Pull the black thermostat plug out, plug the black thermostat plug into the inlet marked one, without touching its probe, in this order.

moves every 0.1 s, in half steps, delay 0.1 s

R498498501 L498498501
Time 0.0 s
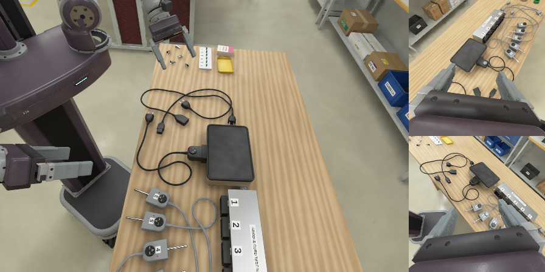C552 R441617316563563546576464446094e387519314 L491617412546566441413521456094e440515435

L497500499
L498506496501498506500
L499516494502494514500
L501526488504490522500e509504487
Re499502503 L501534484507486530500e507508477
L501538479512480534500e510506469
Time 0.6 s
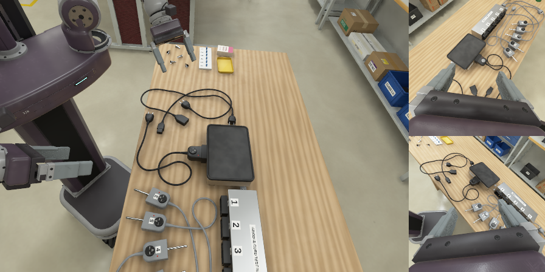C552 R440617316563563546576464446094e387519314 L491619411543570443413515454094e441516434

Re502500499 L505540478516472534500e511506466
Re502500499 L510538475521464530500e508508461
Re502500499 L515532471523458525500e506510455
Re502500499 L519524465521454517500e502512453
Re504500498 L522516458519450507500e497514451
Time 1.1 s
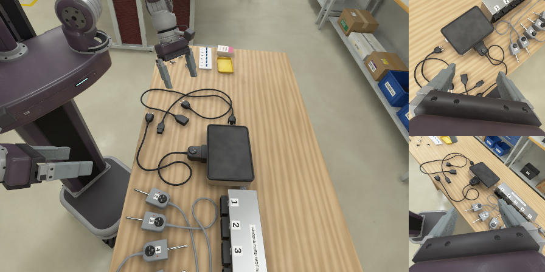C552 R441617316563563546576464446094e387519314 L494631403531589466428498430094e445518424

L524504453515446495500
Re502500499 L524492447511448486500e484512452
Re502500499 L518484441504452480500e483512455
Re504500498 L515478438495456476500e479512461
L509474440490460474500e479510466
